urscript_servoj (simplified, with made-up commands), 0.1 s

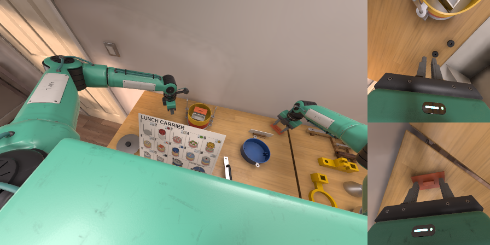R joints 69 43 -99 48 -85 62 -125, 687 -501 26, 0 1 -100, -77 -64 -1, 52. L joints 82 41 -107 100 80 -70 -6, 565 204 132, -1 0 -100, -93 -37 0, 13. Torso joints 843. Base. Camera 125 16 740, 52 13 -84, 25 -97 0
right: servoj([1.2034, 0.7530, -1.7350, 0.8335, -1.4835, 1.0768, -2.1835])
right: rq_move(135)
left: servoj([1.4331, 0.7195, -1.8602, 1.7499, 1.3906, -1.2217, -0.1107])
left: rq_move(225)
set_torso([0.843])
set_base([0.000, 0.000, 0.0000])

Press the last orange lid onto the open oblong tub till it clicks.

right: servoj([1.1918, 0.7460, -1.7331, 0.8190, -1.4818, 1.0662, -2.1904])
set_base([0.000, 0.000, 0.0004])
